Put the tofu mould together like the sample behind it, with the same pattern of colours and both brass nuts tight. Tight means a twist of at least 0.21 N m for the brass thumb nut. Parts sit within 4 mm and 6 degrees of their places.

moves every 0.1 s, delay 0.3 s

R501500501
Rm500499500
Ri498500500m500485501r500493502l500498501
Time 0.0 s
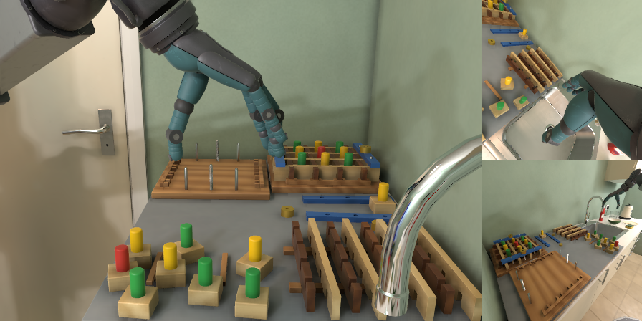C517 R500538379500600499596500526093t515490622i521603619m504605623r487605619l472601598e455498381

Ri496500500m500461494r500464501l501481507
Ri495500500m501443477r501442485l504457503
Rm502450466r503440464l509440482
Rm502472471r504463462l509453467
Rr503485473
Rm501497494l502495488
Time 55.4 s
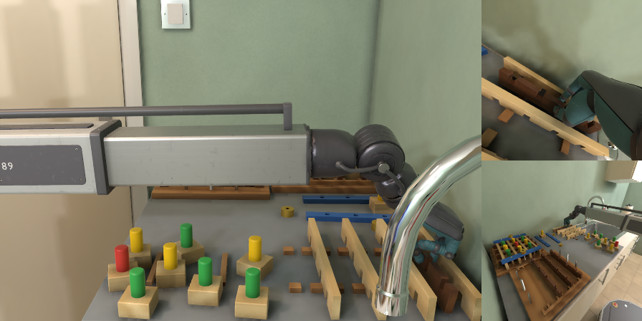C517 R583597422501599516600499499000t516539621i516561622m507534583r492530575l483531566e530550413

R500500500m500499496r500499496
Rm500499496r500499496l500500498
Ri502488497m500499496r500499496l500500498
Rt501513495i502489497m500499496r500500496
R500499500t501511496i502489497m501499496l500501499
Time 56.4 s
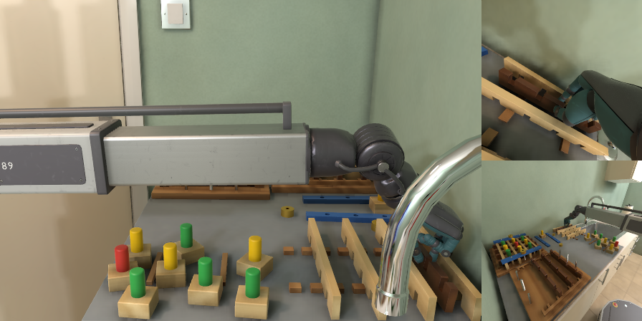C517 R583596422501599516600499499000t516539622i516561622m507532573r492528565l483531556e530549413

R482463529500491500500
R476470538500489501500
R474478542500487501500
R473485544500486500500
R472489546500485500500
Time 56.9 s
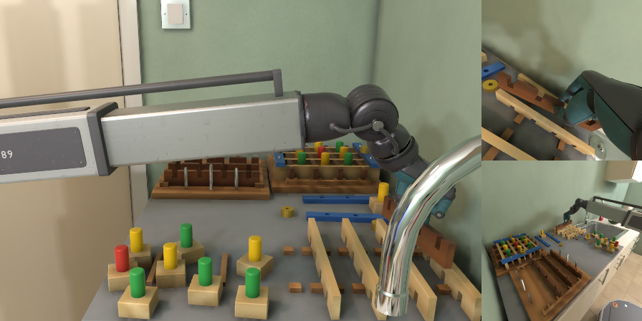C517 R579581429500599515600499506000t515539621i516561622m507532570r492529564l483531556e526536418

R471492546500485500500
R471494546501486501500
R471497547501486501500
R471499547501485501500
R471500546500485500500
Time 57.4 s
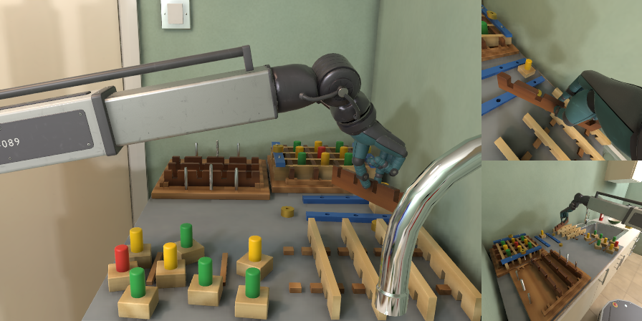C517 R565573452497599514595499531000t515539621i516561622m507532570r492529564l483531556e516529432

R471500546501485500500
R472500546501486501500
R472500546501486501500
R471500546500485501500
R471499546500485500500
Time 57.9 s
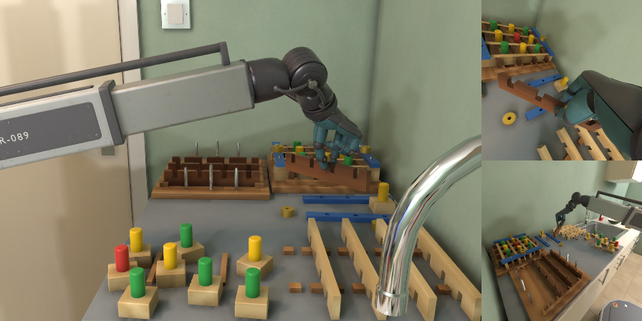C517 R549572477493599513584499554000t515539621i516561622m507532570r492529564l483531556e507528448

R472499546501486500500
R472500546501486501500
R471500547501485501500
R471500546500485500500
R471499546500486500500t502509497
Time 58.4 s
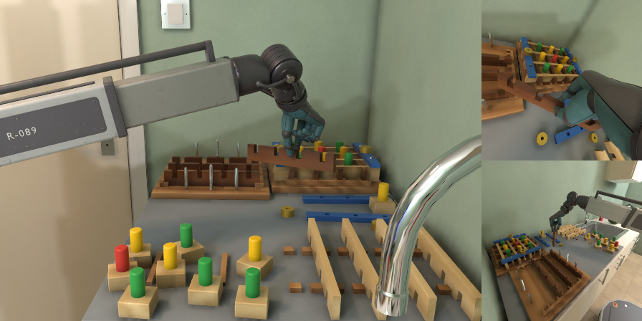C517 R535572499490599510569500572000t515539621i516561622m507532570r492529564l483531556e499528466

R472499546501486501500
R472499546501485501500
R471500546501485500500
R471500546500486500500
R471500545500486501500
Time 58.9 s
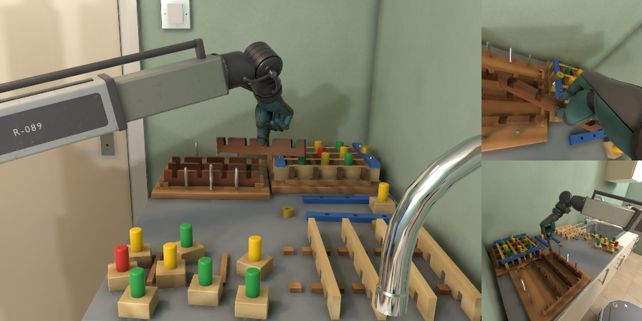C517 R520572523487599507548500588000t516538622i516561622m507532570r492529564l483531556e493528485

R472500545501486501500
R472502545501486500500
R472507544501486500500
R474513541500487501500
R482521530500490501500
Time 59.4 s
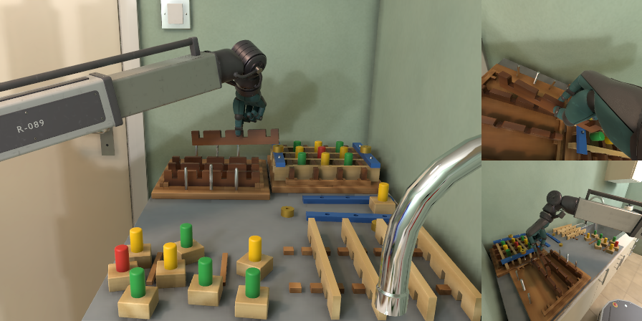C517 R503572550485599503521500598000t516538622i516560622m507533570r492529564l483531556e488528507

R490526517501494500500
R497524506
R499516500
R501508499
R501502499
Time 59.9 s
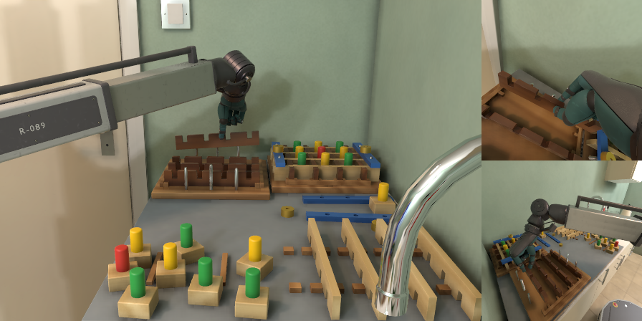C517 R492581568485599500502500600000t516538622i516560622m507533570r492529564l483531556e484535524

Rt502511496i501493498
hold
hold
hold
R501499498
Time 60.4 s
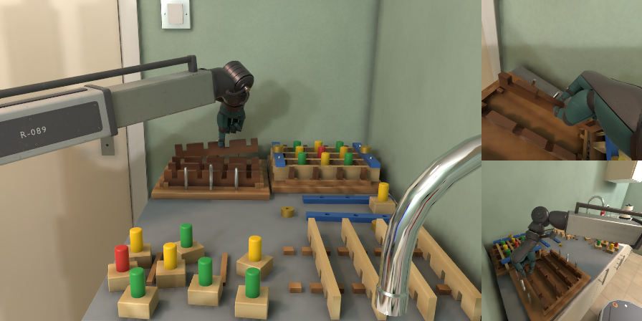C517 R492585569485599501501500600000t516538622i516561622m507533570r492529564l483531556e483539524

hold
R501499498
hold
hold
hold
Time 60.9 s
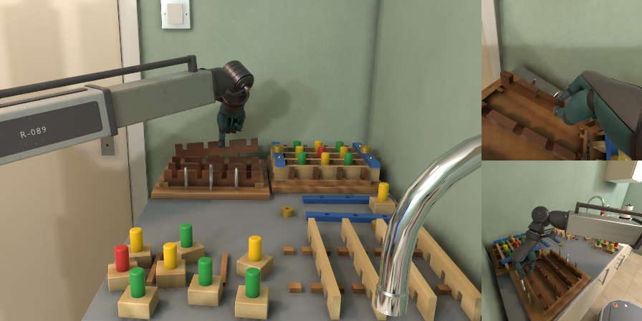C517 R492585569485599501501500600000t516539622i516562622m507533570r492529564l483531556e483539524

R501501499501500501500
R501503498502500502500
R502505498503499503500
R502505498503499503500
R502506498503499502500
R501506498
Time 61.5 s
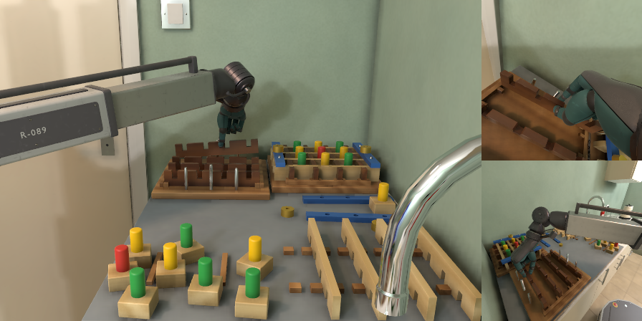C517 R492586568484599501501499600000t516539622i516562622m507533570r492529564l483531556e484540523

R501505498
R500504499
R499504499500500501500
R500505499
R502505499500500502500
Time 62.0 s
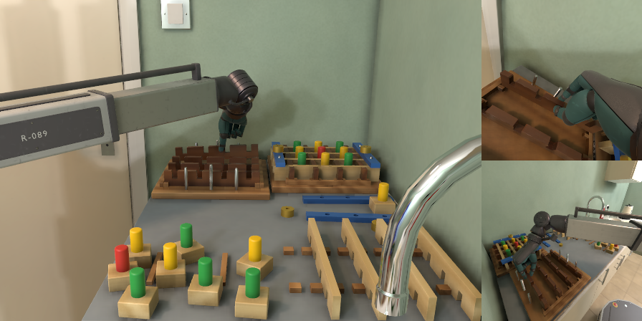C517 R492589568481598505500495600000t516539622i516562622m507533570r492529564l483531556e486544522

R502505499500500502500
R502506499500500503500
R502505499
Rt501509497i501490498
hold
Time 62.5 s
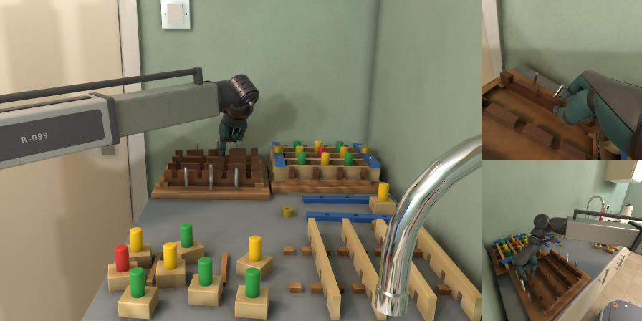C517 R492591568479598505500495600000t516539622i516562622m507533570r492529564l483531556e487547522

hold
hold
Rt501505498i501496499r500500499
R500499499t500501500i500499500r500500499
Rt500499500i500501500r499500500l499500500
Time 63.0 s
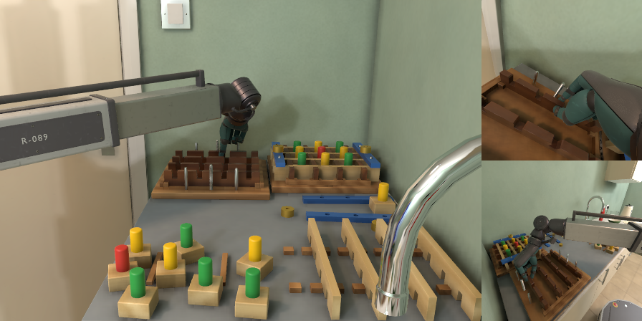C517 R492593568477597505500495600000t516539622i516561622m507533570r492529564l483531556e488548522

R501497500r499500500l500500499
R501491500t500499500r500500499l501500500
R501482499t500499500i500501500r501500500l501500500
R501469497500501500500t500496500i499504501
R503460492500503500500t500492500i499505501m500500506r500500505l500500502
R509466475500507499500i499503500m500501506r499501509l500500507
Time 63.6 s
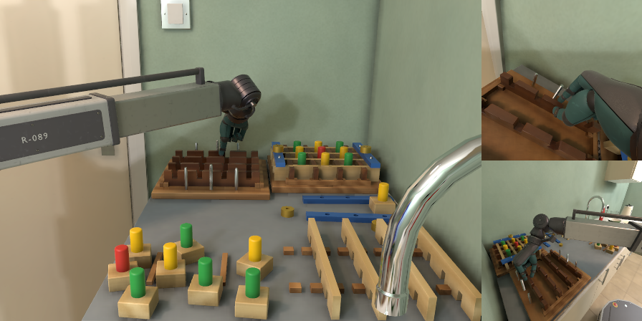C517 R492590568477597505500495600000t516537622i516563622m507533570r492529564l483531556e488546522

R515480459500513498500t499496500m499502511r499501509l499501511
R517492449499516498500i500499500m499502507r499502508
R518497447499517498500r499502505l499501507
R519500447499517498500m500501503r500501503l500501502
R519501446498517498500m500501503l500501502
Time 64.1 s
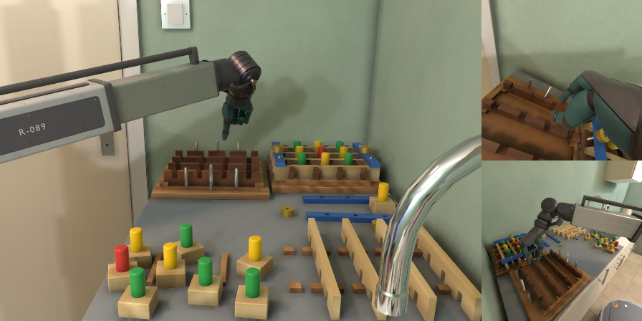C517 R496576556480598508514495599006t516529622i515567623m507534579r492530573l482531564e486534513

R518500447498516498500m500502505r500500501l500500502
R518500447498516498500l500500503
R519500447498517498500l500500501
R519500447498517498500m500500501l500500501
R519500447497517498500
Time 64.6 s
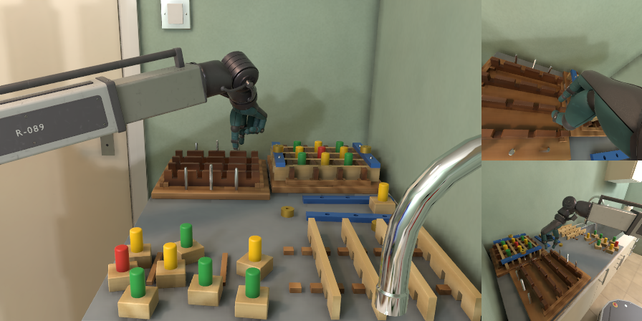C517 R505576529486598511542496591007t515529622i515566623m506536585r491531578l482532569e482533488

R519500448497517498500
R519500448497517498500
R519500447497517499500
R519501447497516499500
R520501448497517499500
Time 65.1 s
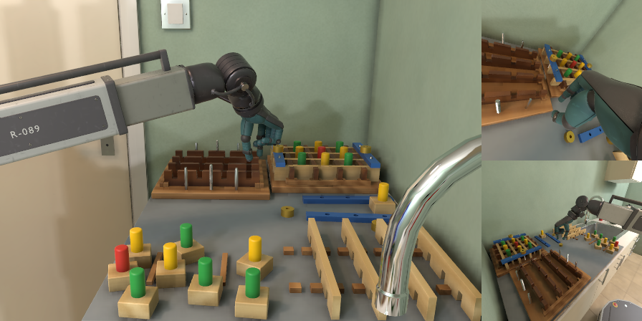C517 R514576504492599511565497576007t515529622i515566623m506536587r491531578l482532570e479532467

R519500448497517499500
R519500448497517499500
R520500448496517499500
R520500448496517499500
R520500448496517499500
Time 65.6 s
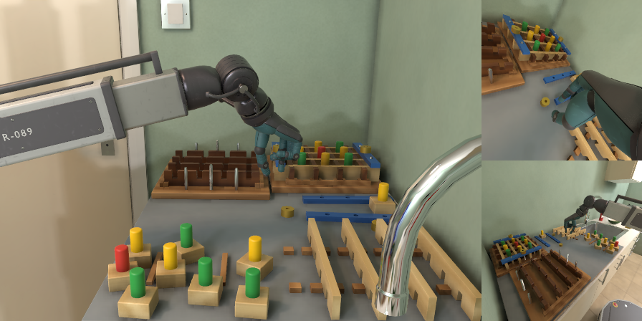C517 R524576474497600508586498550007t515529622i515566623m506536587r491531578l481532570e479532450

R519501448497517500500
R520501448497517500500
R520502449497517500500
R519509451496516500500
R517517455497514500500
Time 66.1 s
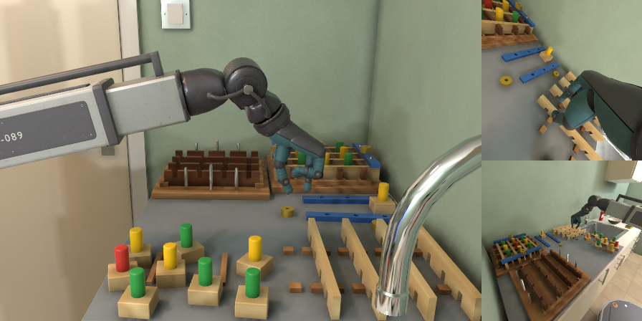C517 R533576447500600504598499522007t515529622i515566623m506536587r491531578l481532570e482531435

R512527471498509500500
R506532488498504500500
R502528498
R501518501
R501509501500500500500
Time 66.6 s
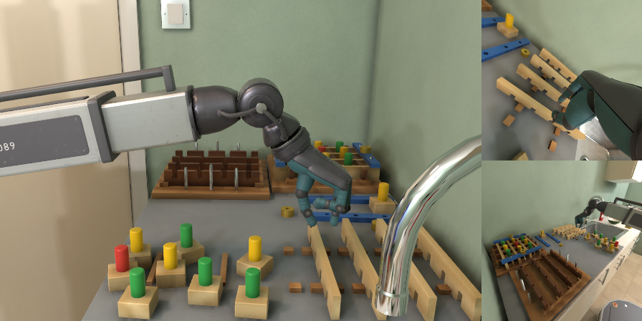C517 R541584426500600500600500500007t515529622i515566623m506536587r491531578l481532570e488536423

hold
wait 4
R501501500
hold
hold
R500500500
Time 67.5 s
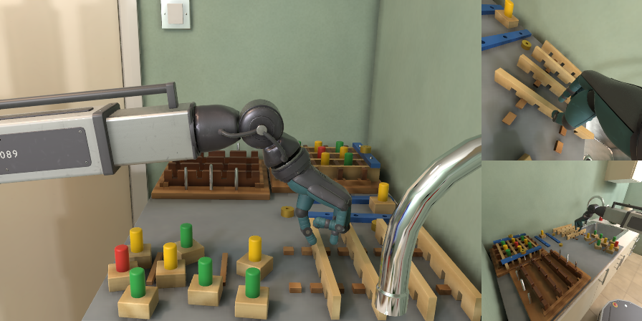C517 R541591426500600499600500499007t515529622i515566623m506536587r491531578l481532570e488543424

hold
R500501500
R500506500
R500511500
R500514500
R501514500
R501511500
R501507500
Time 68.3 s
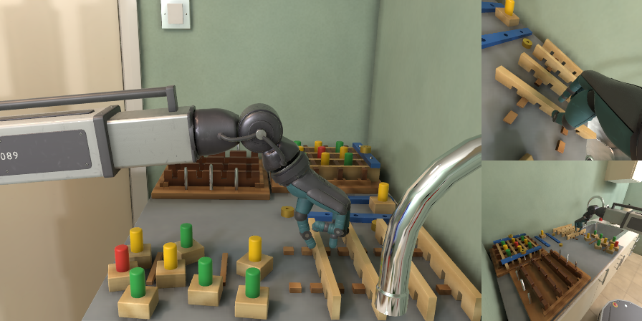C517 R540593426500600499600500499007t515529622i515566623m506536587r491531578l481532570e487545424

hold
hold
hold
Rt500505500i501496500
R500500500t500506499i501495499
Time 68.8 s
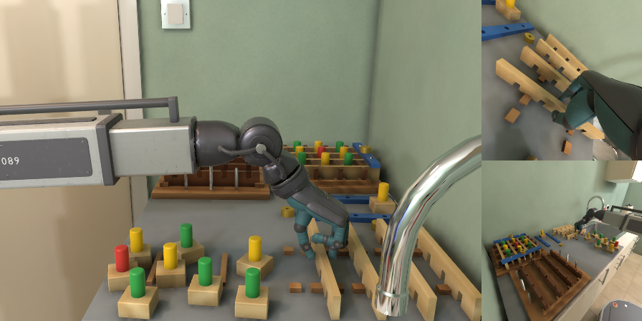C517 R541598426500600499600500499007t515529622i515566623m506536587r491531578l481532570e487549424

Rt500506499i501495499
Rt500505500
Ri500498500
Rt500501499i499505501l501500500
Rt501506497i500499500m500499497r500499497l501500498
Rt501511495i501492498m500498496r500499496l502499496
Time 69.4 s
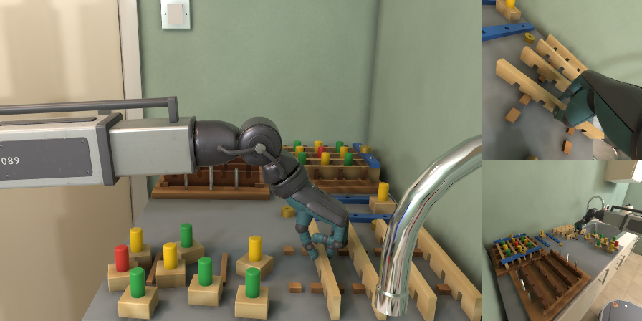C517 R540598426500600499600500499000t515535622i516561622m506536587r491531578l481532570e487549424

Rt501515494i502485496m500498496r500499496
R500500500t501514495m500498496r500499496l502499496
Rm500498496r500499496l501499496
Rm500498496r500499496l501499496
Rm500499496r500499496l501500496
